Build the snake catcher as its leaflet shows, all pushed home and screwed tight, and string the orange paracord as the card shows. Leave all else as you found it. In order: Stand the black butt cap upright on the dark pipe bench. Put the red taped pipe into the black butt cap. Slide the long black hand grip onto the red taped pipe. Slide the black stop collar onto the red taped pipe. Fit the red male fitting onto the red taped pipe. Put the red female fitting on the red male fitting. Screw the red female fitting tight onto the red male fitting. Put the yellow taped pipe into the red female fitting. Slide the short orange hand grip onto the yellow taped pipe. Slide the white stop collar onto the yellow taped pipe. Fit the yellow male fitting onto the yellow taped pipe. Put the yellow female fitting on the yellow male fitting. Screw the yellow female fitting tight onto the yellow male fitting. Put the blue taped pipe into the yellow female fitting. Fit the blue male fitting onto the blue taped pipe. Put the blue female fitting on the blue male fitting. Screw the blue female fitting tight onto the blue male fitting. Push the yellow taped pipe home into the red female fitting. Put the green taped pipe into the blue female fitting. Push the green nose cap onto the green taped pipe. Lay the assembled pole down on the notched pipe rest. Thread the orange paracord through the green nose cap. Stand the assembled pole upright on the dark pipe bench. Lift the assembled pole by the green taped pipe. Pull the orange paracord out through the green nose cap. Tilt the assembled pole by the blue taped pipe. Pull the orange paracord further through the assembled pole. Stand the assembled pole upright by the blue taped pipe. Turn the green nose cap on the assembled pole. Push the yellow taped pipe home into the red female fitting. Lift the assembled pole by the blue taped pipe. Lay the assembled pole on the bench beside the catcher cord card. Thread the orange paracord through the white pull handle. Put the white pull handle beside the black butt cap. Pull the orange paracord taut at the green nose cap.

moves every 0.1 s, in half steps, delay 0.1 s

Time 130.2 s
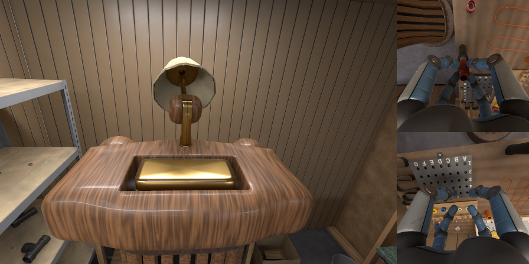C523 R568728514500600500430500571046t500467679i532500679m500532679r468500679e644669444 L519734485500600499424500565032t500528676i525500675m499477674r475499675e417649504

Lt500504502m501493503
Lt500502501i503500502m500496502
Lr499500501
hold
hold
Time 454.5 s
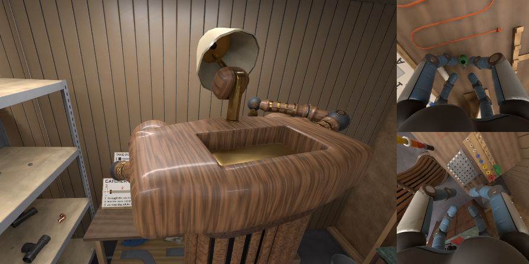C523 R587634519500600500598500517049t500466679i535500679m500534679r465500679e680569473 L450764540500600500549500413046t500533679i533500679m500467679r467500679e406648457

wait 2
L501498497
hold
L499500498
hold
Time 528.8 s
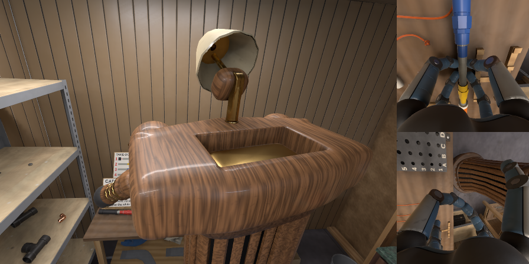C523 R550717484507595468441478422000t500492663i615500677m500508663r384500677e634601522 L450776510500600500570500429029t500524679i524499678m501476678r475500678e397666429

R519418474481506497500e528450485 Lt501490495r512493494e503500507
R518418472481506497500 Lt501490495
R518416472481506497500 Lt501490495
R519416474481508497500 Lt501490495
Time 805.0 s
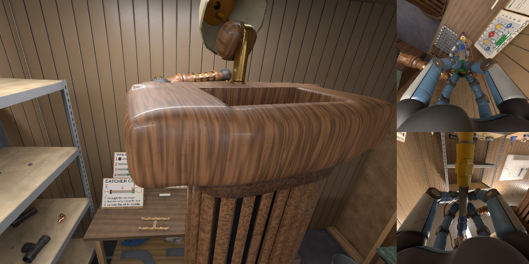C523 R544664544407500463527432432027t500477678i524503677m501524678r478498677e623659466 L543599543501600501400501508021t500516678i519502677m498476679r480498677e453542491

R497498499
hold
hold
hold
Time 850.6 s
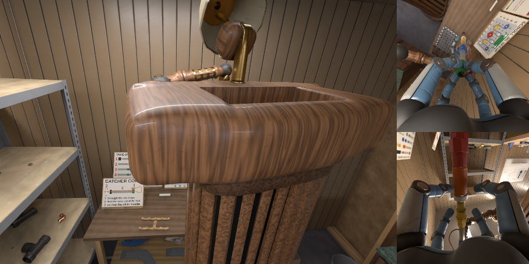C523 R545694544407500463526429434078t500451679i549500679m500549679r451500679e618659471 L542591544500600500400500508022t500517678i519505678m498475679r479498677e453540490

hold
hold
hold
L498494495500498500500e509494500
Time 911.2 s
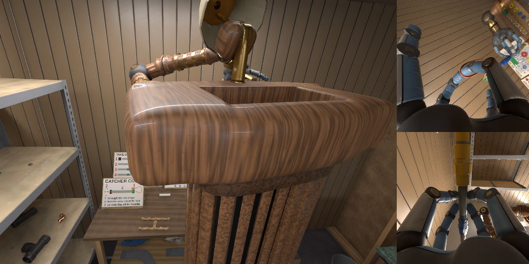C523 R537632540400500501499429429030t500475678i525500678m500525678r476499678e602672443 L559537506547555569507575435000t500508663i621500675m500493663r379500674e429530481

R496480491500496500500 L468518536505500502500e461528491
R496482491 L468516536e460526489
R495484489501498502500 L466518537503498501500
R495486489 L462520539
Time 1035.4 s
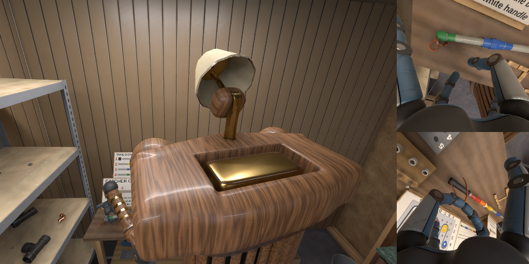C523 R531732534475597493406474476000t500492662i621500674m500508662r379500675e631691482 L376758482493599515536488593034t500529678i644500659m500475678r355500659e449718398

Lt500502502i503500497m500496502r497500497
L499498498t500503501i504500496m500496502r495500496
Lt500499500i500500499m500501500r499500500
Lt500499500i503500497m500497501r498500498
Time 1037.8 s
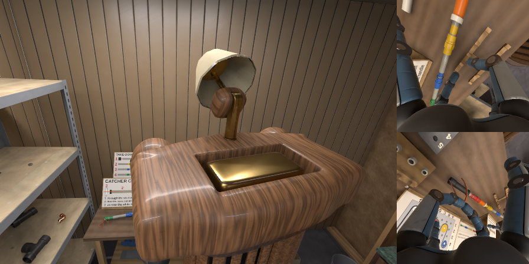C523 R531732534474596494406474476000t500492662i621500674m500508662r379500675e631691481 L435756500502598519598502481035t500527679i646500657m500473678r354500657e466721391

L553502570495560509500e450488564
L548504577494560507500
L542506580496558506500
L544506583496558506500
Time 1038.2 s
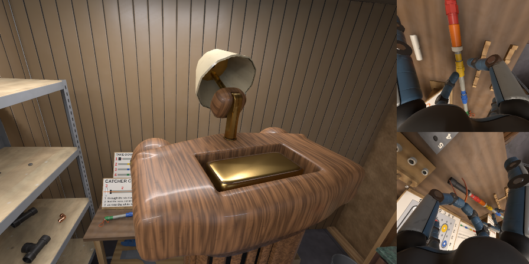C523 R531732534474596494406474476000t500492662i621500674m500508662r379500675e631691481 L447757516502599513579506438035t500527679i646500657m500473678r354500657e456718405

L544506583497558508500
L541506587497560508500
L531506589496558506500
L501510591495550504500
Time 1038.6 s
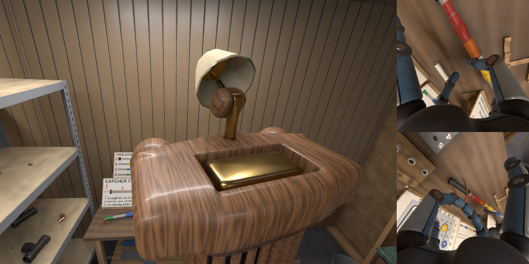C523 R531732534474596494406474476000t500492662i621500674m500508662r379500675e632691481 L457759535500600508542507410035t500527679i646500657m500473678r354500657e447710425

L470514590495542502500
L446514581496530500500
L437514565497520499500
L446510546497512499500e479444560
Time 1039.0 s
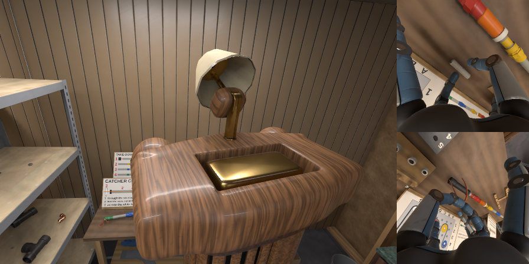C523 R531732534474596494406474476000t500492662i621500674m500508662r379500675e632691481 L450763554499600501514502401035t500527679i646500657m500473678r354500657e441696447

L461504531499506498500
L478500514502502499500
hold
L498498496
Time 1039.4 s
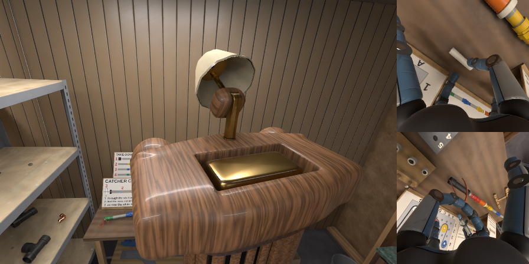C523 R531732534474596494407474476000t500492662i621500674m500508662r379500675e632692481 L444764560500600500509500400035t500527679i646500657m500473678r354500657e438688456

hold
hold
hold
hold
L497500497
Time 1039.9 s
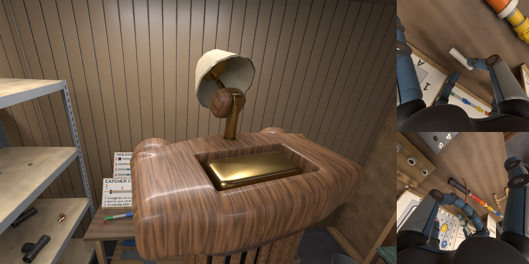C523 R531732534474596494407474476000t500492662i621500674m500508662r379500675e632691481 L443764561500600500509500400035t500527679i646500657m500473678r354500657e438688456

hold
hold
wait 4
L497504497t500499500m500501500
L491514495t500496498i497500502m500505498r503500503
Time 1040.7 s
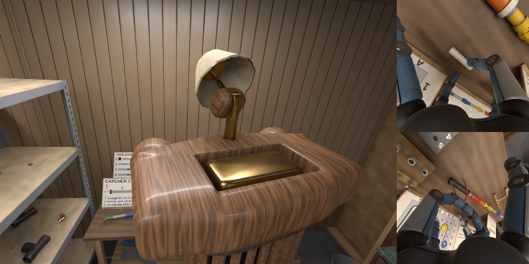C523 R531732534474596494407474476000t500492662i621500674m500508662r379500675e632691481 L443765561500600500509500400035t500527679i646500657m500473678r354500657e437688456

L485524496t500499500i499500500m500501500r500500501
L481534496t500497498i498500501m500504498r503500503
L481536496t500497499i493500505m500505498r508500506
L481534496t500501500i502500499m500499500r499500499
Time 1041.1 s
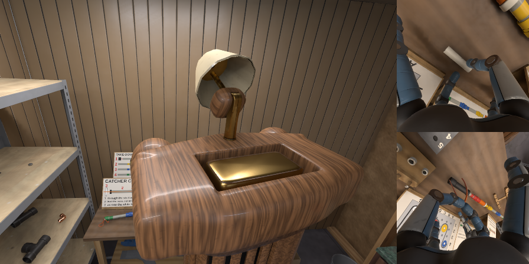C523 R531732534474596494406474476000t500492662i621500674m500508662r379500675e632691481 L440771560500600500509500400029t500525678i644500659m500476677r357500660e438687456

L485526496500498500500t500499500i499500501m500502500r497500497
L489516496t500498499i495500504m500502499r498500498
L494506496t500497499r504500503
Lt500502502i504500496m500497502r493500494
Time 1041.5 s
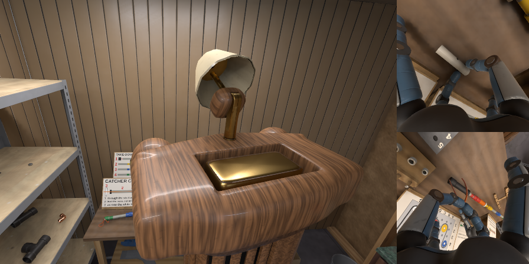C523 R531732534474596494406474476000t500492662i621500674m500508662r379500675e632691481 L437777560500600499510499401024t500523677i640500662m500479676r362500665e438686457

Lt500502501i506500495m500499501r491500492
Lt500499499i499500501m500502499r494500495
Lt500501501i504500497m500498502r495500495
Lm500497502r497500497
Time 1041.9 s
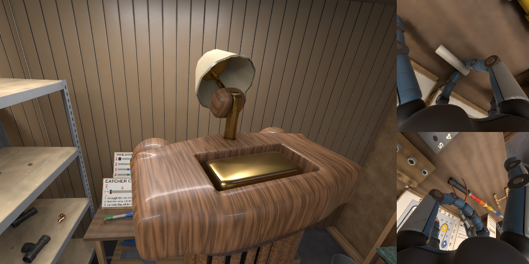C523 R531732534474596494407474476000t500492662i621500674m500508662r379500675e632691481 L437777560500600500510500401024t500523677i641500661m500479676r357500660e438687457

hold
L501498497
hold
hold
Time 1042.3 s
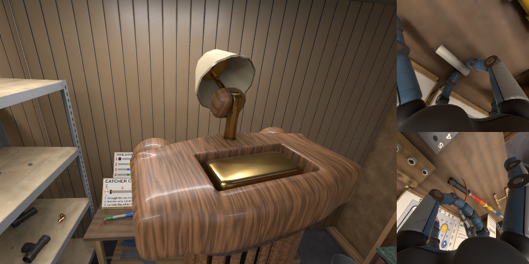C523 R531732534474596494407474476000t500492662i621500674m500508662r379500675e632691481 L437777560500600500510500401030t500525679i646500658m500475679r354500658e438687457

hold
Lt500497500m500502500
Lt500494500m500505500
hold
Lt500494500m500505500
Lt500494500m500505500
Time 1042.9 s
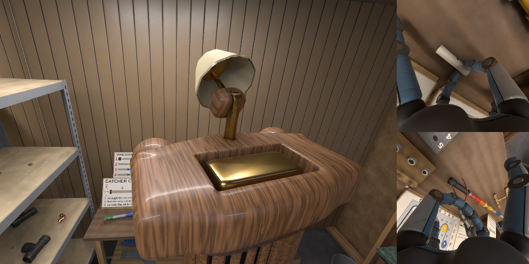C523 R531732534474596494407474476000t500492662i621500674m500508662r379500675e632691481 L437777560500600500510500401022t500520679i646500658m500479679r354500657e438687457

Lt500494500m500505500
L498498496t500497498i499500501m500505497r500500501
Lt500495495i495500504m500509494r504500504
Lt500492494i493500506m500514492r508500506
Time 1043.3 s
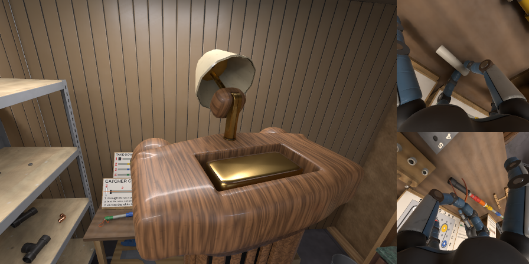C523 R531732534474596494407474476000t500492662i621500674m500508662r379500675e632691481 L437777560500600500510500401017t500517680i646500657m500480680r354500657e438687457

Li492500506m500512493r508500506
Li492500506r508500506
Li492500506m500511494r508500506
Li492500505r508500505
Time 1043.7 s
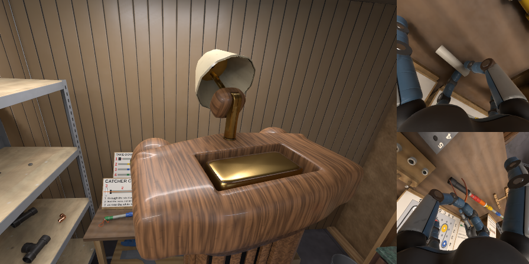C523 R531732534474596494407474476000t500492662i621500674m500508662r379500675e632691481 L437777560500600500510500401016t500517679i637500664m500482678r363500664e438687457

Li492500505r508500505
Li492500505r508500505
Li492500505r508500505
Li491500505r509500505
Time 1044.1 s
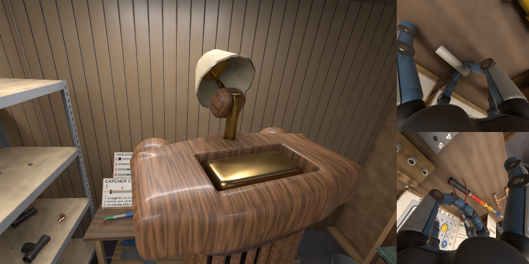C523 R531732534474596494407474476000t500492662i621500674m500508662r379500675e632691481 L437777560500600500510500401016t500517679i628500670m500482678r372500670e438687457

Li491500504r509500504
hold
Li495500502r504500502
hold
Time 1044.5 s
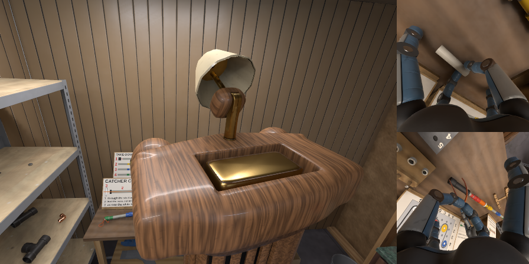C523 R531732534474596494407474476000t500492662i621500674m500508662r379500675e632691481 L437777560500600500510500401016t500517679i617500676m500482678r383500676e438687457

hold
hold
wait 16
L500494496
L507482497
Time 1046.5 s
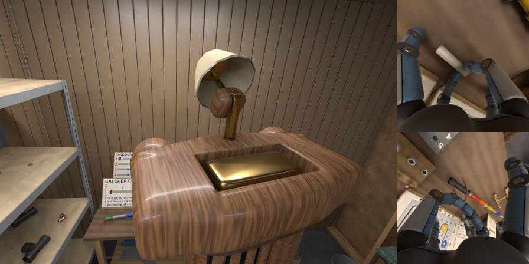C523 R531732534474596494407474476000t500492662i621500674m500508662r379500675e632691481 L437777560500600500510500401016t500517679i615500677m500482678r384500677e438687457

L516468497
L525456498
L531448497499498498500
L539444489496492491500
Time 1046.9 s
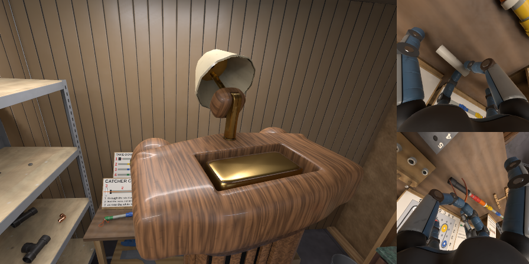C523 R531732534474596494407474476000t500492662i621500674m500508662r379500675e632691481 L440771560500600500510500401016t500517679i615500677m500482678r384500677e438688456

L543444479492484482500
L543454468490474472500
L540468462486468464500
L539476459483466462500
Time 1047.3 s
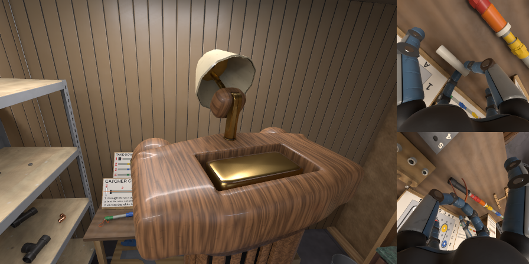C523 R531732534474596494407473476000t500492662i621500674m500508662r379500675e632691481 L450759556512599497522494403016t500517679i615500677m500482678r384500677e439690454

L538474457483466462500
L540476456483466462500
L540478456485468461500e503522472
L541482453486468463500e506526464
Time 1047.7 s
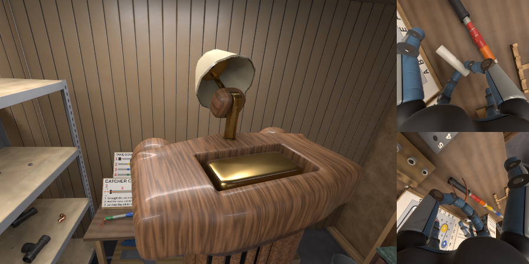C523 R531732534474596494407474476000t500492662i621500674m500508662r379500675e632691481 L460753547541591492542474413016t500517679i615500677m500482678r384500677e440695448

L542484453486466463500e514532457
L546490451485466461500e522538451
L548494450485466461500
L553500448485466461500
